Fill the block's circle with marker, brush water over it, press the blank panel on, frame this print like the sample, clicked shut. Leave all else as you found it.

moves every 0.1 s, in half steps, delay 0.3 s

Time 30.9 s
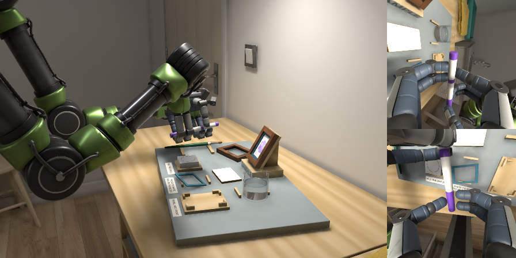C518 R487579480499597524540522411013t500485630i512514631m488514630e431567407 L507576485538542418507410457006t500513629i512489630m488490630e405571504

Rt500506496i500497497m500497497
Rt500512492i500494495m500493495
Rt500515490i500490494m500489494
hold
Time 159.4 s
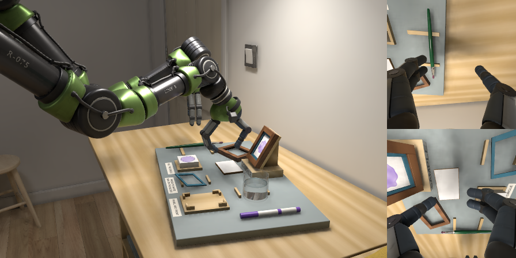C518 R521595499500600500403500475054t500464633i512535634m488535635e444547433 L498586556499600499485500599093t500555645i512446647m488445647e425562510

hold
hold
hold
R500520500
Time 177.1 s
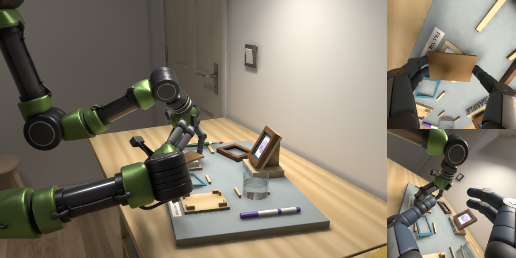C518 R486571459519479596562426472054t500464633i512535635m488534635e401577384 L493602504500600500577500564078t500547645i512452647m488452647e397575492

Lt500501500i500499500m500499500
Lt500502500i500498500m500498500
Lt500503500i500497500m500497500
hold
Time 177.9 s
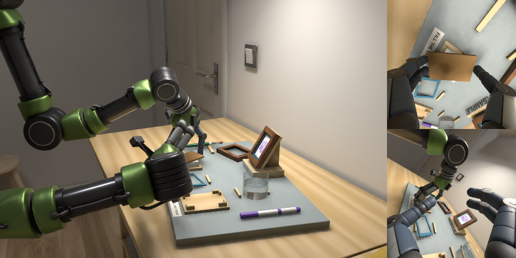C518 R486571459519479596562426472054t500464633i512535635m488534635e401577384 L493602505500600500577500564085t500551645i512449647m488449647e397575492

L497476499
hold
hold
L497496499
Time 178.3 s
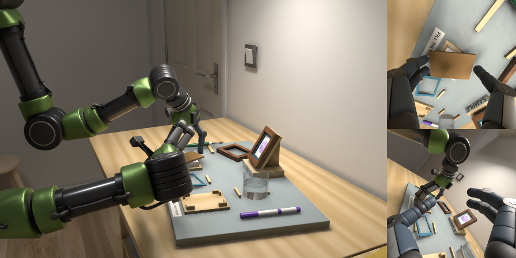C518 R486571459519479596562426472054t500464633i512535635m488534635e401577384 L493600504500600500577500564086t500552645i512449647m488449647e398574492

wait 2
Lt500491498i500508498m500508498
Lt500487492i500512493m500512493
Lt500487490i500513491m500513491
Lt500495499i500503500m500503500
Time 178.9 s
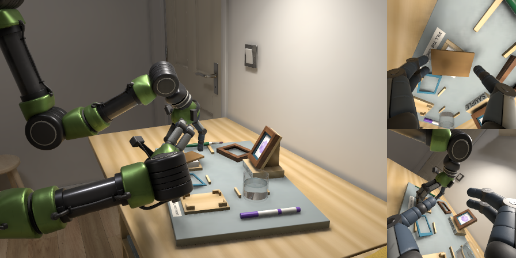C518 R486571459519479596562426472054t500464633i512535635m488534635e401577384 L493598504500600500577500564086t500552645i512449647m488449647e398574492

Lt500492498i500505499m500505499
Lt500498499i500501499m500501499
Lt500492496i500507496m500507496
Lt500490496i500509497m500508497
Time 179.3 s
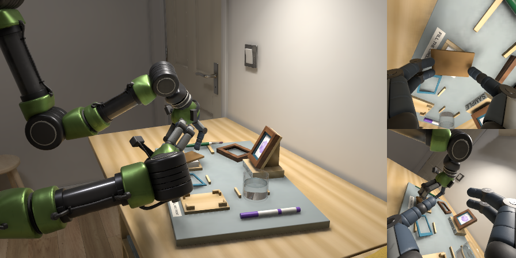C518 R486571459519479596562426472054t500464633i512535635m488534635e401577384 L493598504500600500577500564060t500539638i512462640m488462640e398574492

Lt500502498i500499497m500499497
Lt500502499i500499499m500499499
Lt500508500i500494500m500494500
L500500500i500497499m500497499
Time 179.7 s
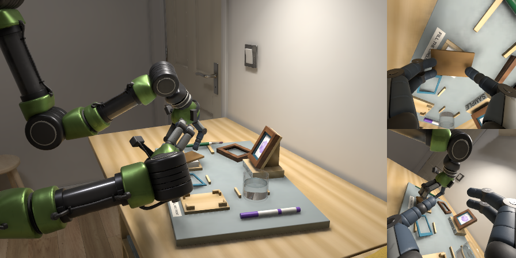C518 R486571459519479596562426472054t500464633i512535635m488534635e401577384 L493598504500600500577500564047t500531636i512467638m488467638e398574492

L500502500t500503500
L498506501
L497508499m500500499
L497510499
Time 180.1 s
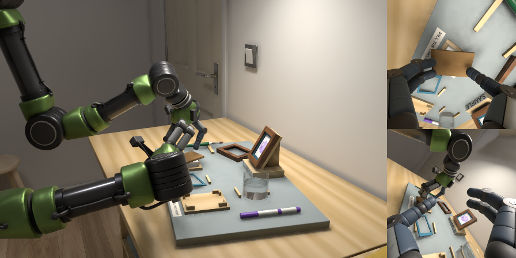C518 R486571459519479596562426472054t500464633i512535635m488534635e401577384 L493598504500600500577500564054t500536635i512464637m488464637e398574492

L497512499
L498512501
L498512501
L498510501
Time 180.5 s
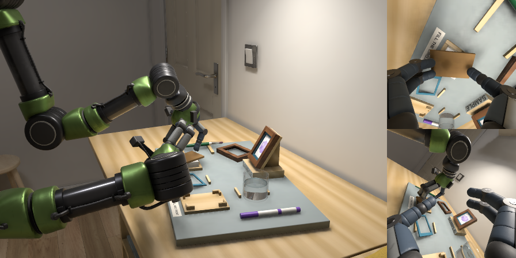C518 R486571459519479596562426472054t500464633i512535635m488534635e401577384 L493600504500600500577500564056t500537635i512464636m488464636e398574492

L497510499
L497512499
L497514499
hold
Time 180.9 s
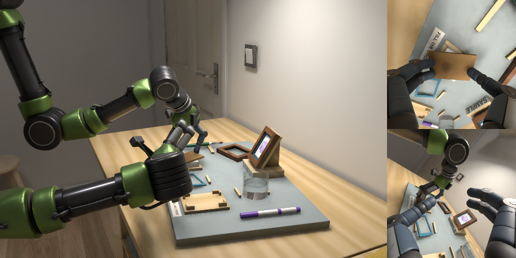C518 R486571459519479596562426472054t500464633i512535635m488534635e401577384 L493601504501600500577500564056t500537635i512464636m488464636e397574492

hold
L498512501501500502500m500500501
Li500501501
hold
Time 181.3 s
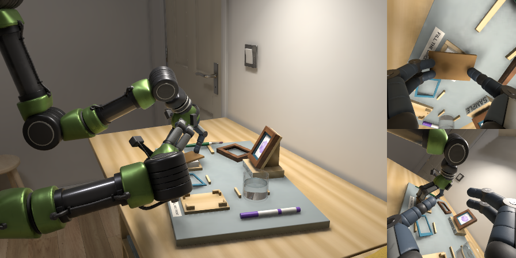C518 R486571459519479596562426472054t500464633i512535635m488534635e402577384 L493601504501600500577499564056t500537634i512464635m488464635e397574492

Lm500500501
Lt500501501
hold
hold
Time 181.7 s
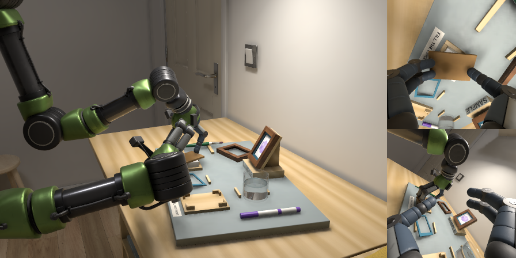C518 R486571459519479596562426472054t500464633i512535635m488534635e402577384 L493601504501600500577499564056t500537634i512464635m488464635e398574492

Li500501502m500500502
Lt500501502
hold
hold
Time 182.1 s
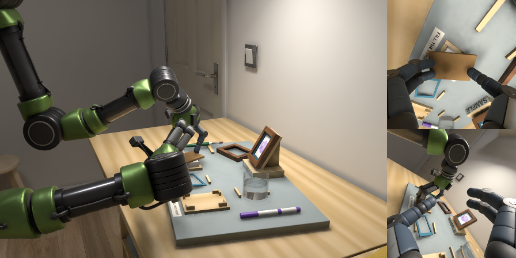C518 R486571459519479596562426472054t500464633i512535635m488534635e402577384 L493601504501600500577499564056t500537634i512464635m488464635e398574492

hold
hold
Lm500499501
hold
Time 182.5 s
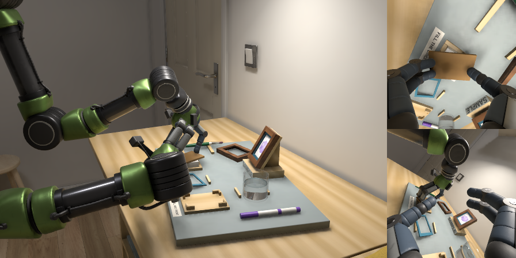C518 R486571459519479596562426472054t500464633i512535635m488534635e402577384 L493601504501600500577499564056t500537635i512464636m488464636e398574492

hold
Lt500502500
Li500501500
Lm500499500
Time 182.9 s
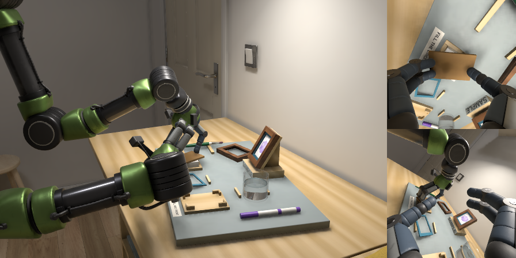C518 R486571459519479596562426472054t500464633i512535635m488534635e402577384 L493601504501600500577499564056t500537635i512464636m488464636e398574492

hold
hold
L497510499m500499501
L497504499
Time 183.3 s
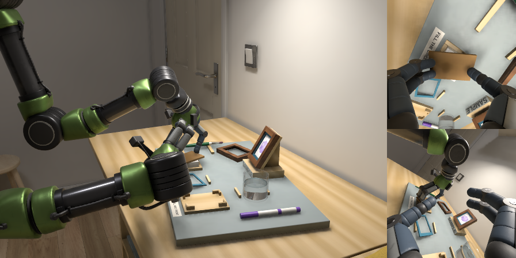C518 R486571459519479596562426472054t500464633i512535635m488534635e402577384 L493601504500600500577500564056t500537635i512464636m488464636e398574492

L498496501
L498488501i500501501
L498482501
L497478499t500499500
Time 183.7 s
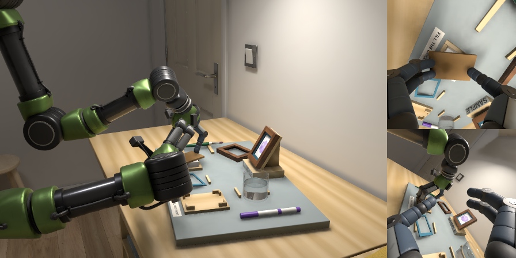C518 R486571459519479596562426472054t500464633i512535635m488534635e402577384 L493601504500600500577499564056t500537635i512464636m488464636e398574492

L497482499i500499500
Lm500501499
hold
hold
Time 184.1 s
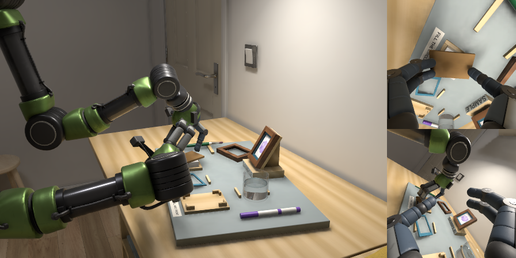C518 R486571459519479596562426472054t500464633i512535635m488534635e401577384 L493599504500600500577500564057t500538635i512465636m488463637e398574492

hold
Lt500508510i500495509m500495509
Lt500515510i500487509m500487510
Lt500514508
Li500490503m500490504
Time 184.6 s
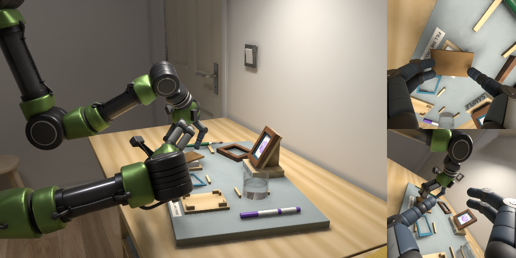C518 R486571459519479596562426472054t500464633i512535635m488534635e401577384 L493598504500600500577500564056t500537635i512464636m488464636e399574492

hold
Li500497501
Lm500499500
hold
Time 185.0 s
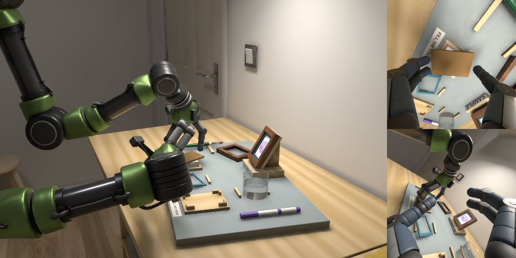C518 R486571459519479596562426472054t500464633i512535635m488534635e401577384 L493598504500600500577500564084t500552645i512451646m488451646e399574492

L497498499
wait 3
L498500501
L498504501
L498508501
L497514499
L497516499
L497516499
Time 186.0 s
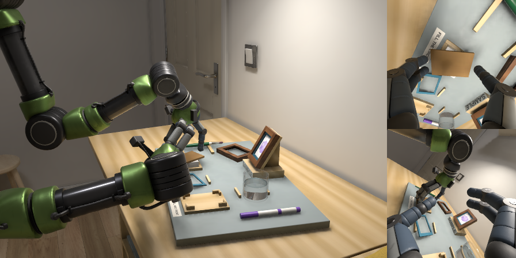C518 R486571459519479596562426472054t500464633i512535635m488534635e401577384 L493598504500600500577500564088t500553645i512448646m488448646e399574492

L498512501
hold
hold
hold
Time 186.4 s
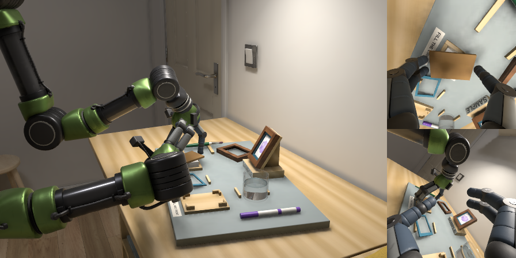C518 R486571459519479596562426472054t500464633i512535635m488534635e401577384 L493601504500600500577500564088t500553645i512448646m488448646e398574492

hold
Lt500494500i500505500m500505500
hold
Lt500494500i500505500m500506500
Lt500498500i500501500m500501500
Lt500492500i500506500m500506500
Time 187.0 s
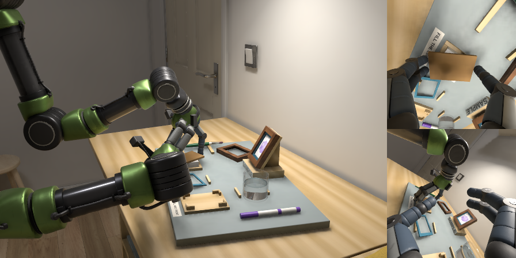C518 R486571459519479596562426472054t500464633i512535635m488534635e401577384 L493602504500600500577500564086t500552645i512449646m488449646e397575492

Lt500486500i500510500m500510500
Lt500482499i500514500m500514500
hold
Lt500483499i500515500m500515500
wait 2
R496498500 L497486499
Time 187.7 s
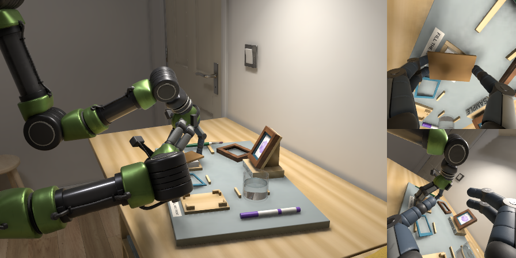C518 R486571459519479596562426472054t500464633i512535635m488534635e401577384 L493602504500600500577500564079t500547645i512452646m488452646e397575492

L498470496497500499500
R495496498 L496448491491502500500
L495434485481502502500
L493438475469504505500
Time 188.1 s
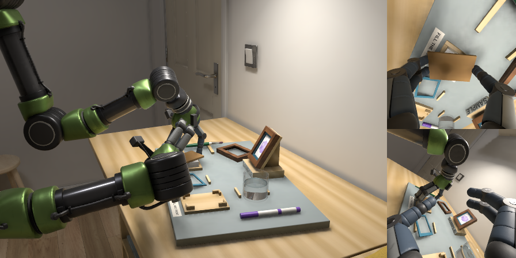C518 R486571459519479596562426472054t500464633i512535635m488534635e401577384 L493601504500600500577500564079t500547645i512452647m488452647e397574492

R496496500 L492448467460504505500
L491460460454506505500
R496496500 L490466458452506506500
R495496498 L490466458452506506500
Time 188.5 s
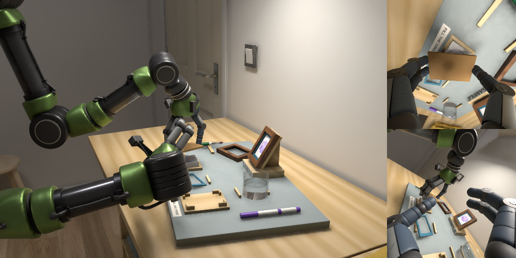C518 R486571459519479596562426472054t500464633i512535635m488534635e401577384 L492592501499599489578507562079t500547645i512452647m488452647e401574493

R495496498 L490468458452504506500
R495496498 L490468458452504506500
L492468458452504506500
R496496500 L490470458452506506500
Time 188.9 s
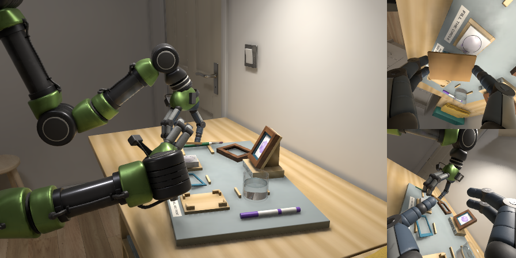C518 R485570459519479596562426472054t500464633i512535635m488534635e401577384 L491586494495593464579526556079t500547645i512452647m488452647e405573495

R496496500 L490470458452506506500
R495496498 L490470458451506504500
R495498498 L489470457451506504500
L489470457450504505500
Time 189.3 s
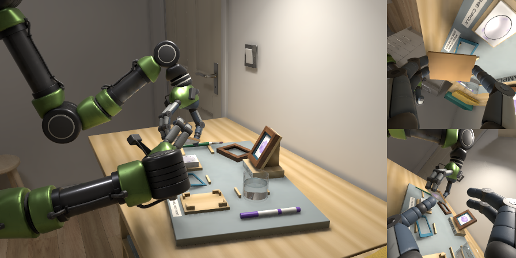C518 R485570459519479596562426472054t500464633i512535635m488534635e400577384 L489581487491580441579542544079t500547645i512452647m488452647e407572498

R496498500 L491470456450504507500
L491472456452504506500
L491472456452506506500
R497498497 L489472457452506506500
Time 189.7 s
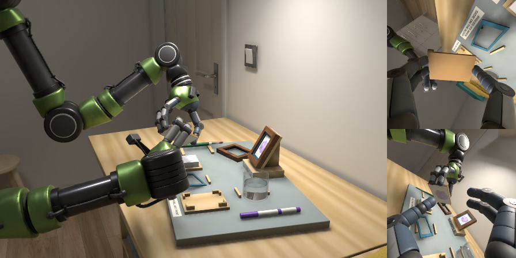C518 R484570458519479596562426472054t500464633i512535635m488534635e400577384 L488576479487561422579554529079t500547645i512452647m488452647e407572499

L490472458454504505500
R495496498 L491476465460504505500
L494480472469502503500
L494488483481502502500
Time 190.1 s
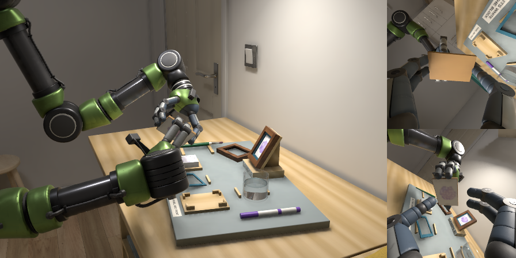C518 R484570458519479596562426472054t500464633i512535635m488534635e400577384 L487571472482538409578562511079t500547645i512452647m488452647e406572500

hold
hold
L499498498
hold
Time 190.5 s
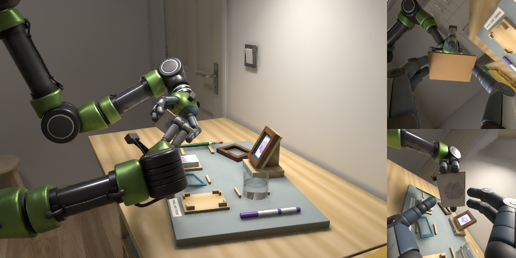C518 R484569458519479596562426472054t500464633i512535635m488534635e399577384 L486568467480522404576565499079t500547645i512452647m488452647e405572500

hold
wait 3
R504494514503500501500
R508490527504500500500
R508488533
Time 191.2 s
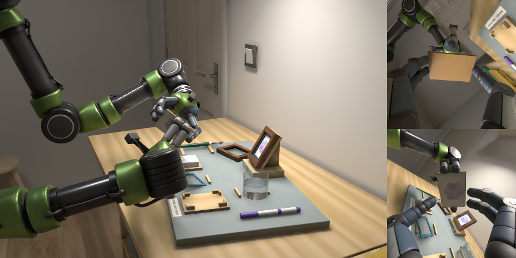C518 R484569458519479596562426472054t500464633i512535635m488534635e399577384 L486567467480521404576565499079t500547645i512452647m488452647e405572500

R507490530
R502492519
hold
hold
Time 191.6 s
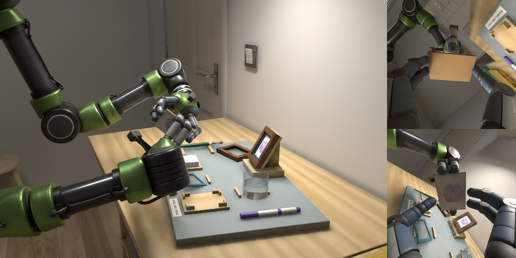C518 R485568462519478596562427470054t500464633i512535635m488534635e401577384 L486567467480521404576565499079t500547645i512452647m488452647e405572500

hold
hold
R499498503t500505497i500495496m500496496
R501498506
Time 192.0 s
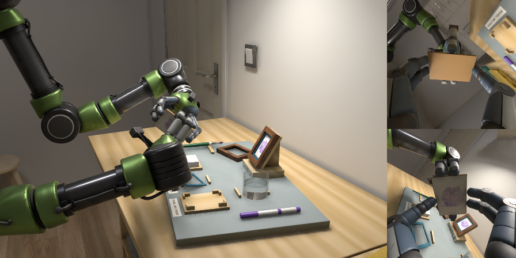C518 R485567464519477595562427470054t500464633i512535635m488534635e402577385 L486567467480521404576565499079t500547645i512452647m488452647e405572500

Rt500505497m500496497
R500498504t500503498i500501500m500501500
Rt500503499 L497498499
Rt500505499
R497498499t500505500
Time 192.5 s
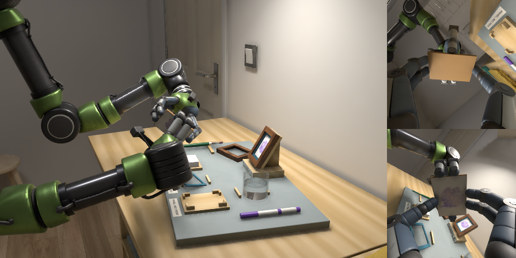C518 R486567465519477595562427470045t500469630i512531631m488531631e402577385 L486567467480521404576565499079t500547645i512452647m488452647e405572500

Rt500502499i500499499m500499499
R498498496t500506497i500495498m500495498
Rt500509495i500492497m500492497
R498500496t500511495i500492498m500492498
R498500495
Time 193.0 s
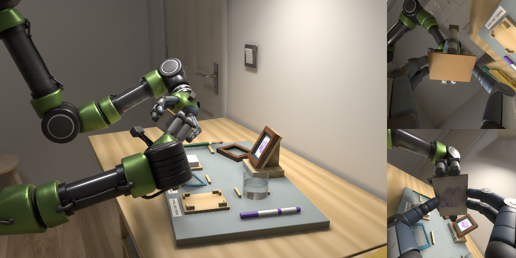C518 R486567465519477595562427470045t500471630i512533632m488533632e402577385 L486567467480521404576565499079t500547645i512452647m488452647e405572500

hold
hold
Ri500492497
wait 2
Lt500491500i500507500m500507500
Lt500499500i500500501m500500501
Lt500501500i500498500m500498500
Lt500503500i500497500m500497500
Lt500504500i500497500m500497500
Lt500504500i500496500m500496500
Lt500504500i500498500m500498500
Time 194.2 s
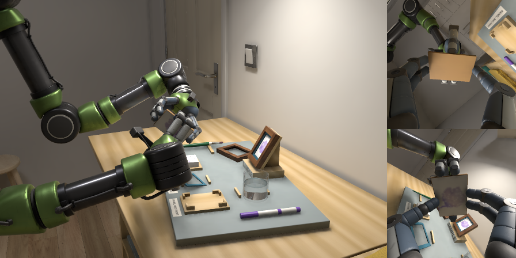C518 R485567464519477595562427470045t500470629i512532632m488532632e402577385 L486567467480521404576565499082t500549645i512450647m488450647e404572499

Lt500502500
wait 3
L498498501
R495502489 L500496509
R492506468499502503500 L504494523
R492512458496508511500 L505492535
R496516462492516521500 L506490539
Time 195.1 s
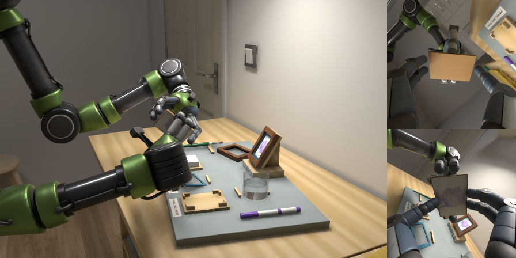C518 R485567464519477595562427470045t500471629i512532632m488532632e402577385 L486567467480521404576565499090t500554645i512447647m488447647e404572500

R501516473490522531500 L504492533
R504516485488526536500
R508516490487528539500
R507516492485530540500
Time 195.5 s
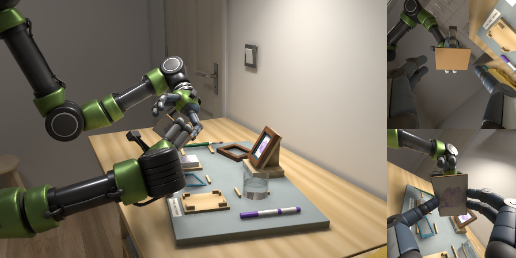C518 R485570458526482595565431469045t500471629i512532632m488532632e399577384 L487566473480521404576565499090t500554645i512447647m488447647e406572501

R507516492485530540500
R507516492485528540500
R509514491487528539500
R509514491487528539500
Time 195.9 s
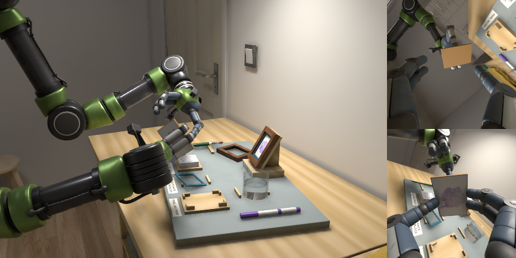C518 R487573457543496590574443463045t500471629i512532632m488532632e393577383 L487566474480521404576565499090t500554645i512447647m488447647e407571502

R509514491487530539500
R508514494485530540500
R510514493485530540500
R510514493485528540500
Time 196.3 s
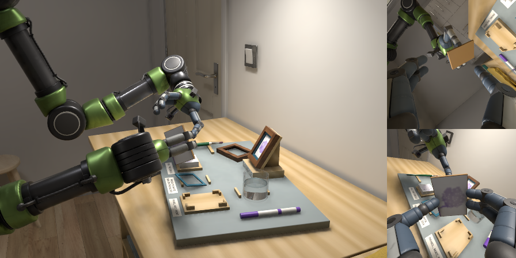C518 R489576455555514582578457455045t500471629i512532632m488532632e389576382 L487566474480521404576565499090t500554645i512447647m488447647e407571502

R510516493487528539500
R510516493487528539500
R510514493487528539500
R512514492485528540500
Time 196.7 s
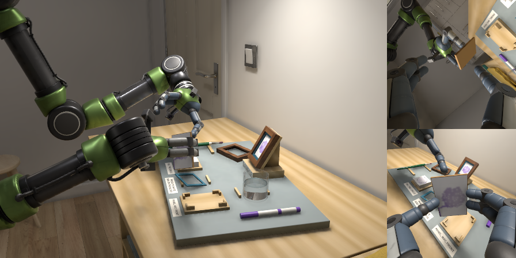C518 R491579454563534570578471445045t500471629i512532632m488532632e389576381 L487566474480521404576565499090t500554645i512447647m488447647e407571502

R512514492485530540500
R512514492485530540500
R512516492485530540500
R512514492485528540500
